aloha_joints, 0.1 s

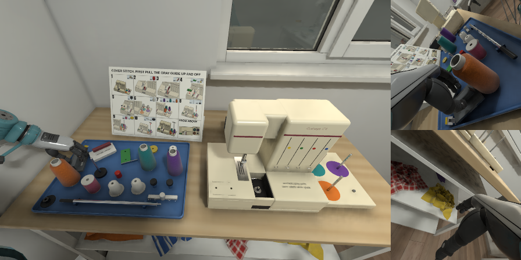R joints -23 37 1 114 20 -43 20, 341 -361 678, 0 0 -100, 100 0 0, 96, tips 15 -12 123, 21 106 124, 4 106 125. L joints 42 98 -71 77 155 -52 -112, 348 589 850, 12 7 -99, -57 82 -1, 29, tips 15 -25 124, 24 -68 125, 7 -69 125. Torso joints 274. Base. Head 22 42. Camera 159 32 1336, 69 28 -67, 38 -93 0
[0.739, 1.711, -1.232, 1.338, 2.703, -0.915, -1.953, 0.30, 0.015, -0.025, 0.124, 0.024, -0.068, 0.125, 0.007, -0.069, 0.125, -0.401, 0.650, 0.018, 1.982, 0.355, -0.744, 0.344, 1.00, 0.015, -0.012, 0.123, 0.021, 0.106, 0.124, 0.004, 0.106, 0.125, 0.274, 0.000, 0.000, 0.000, 0.386, 0.730]

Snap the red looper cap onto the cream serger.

[0.725, 1.761, -1.123, 1.506, 2.554, -0.841, -1.697, 0.30, 0.015, -0.025, 0.124, 0.024, -0.069, 0.125, 0.007, -0.069, 0.125, -0.400, 0.650, 0.017, 1.980, 0.355, -0.744, 0.344, 1.00, 0.015, -0.012, 0.123, 0.021, 0.106, 0.124, 0.004, 0.106, 0.125, 0.274, 0.000, 0.000, 0.000, 0.385, 0.730]
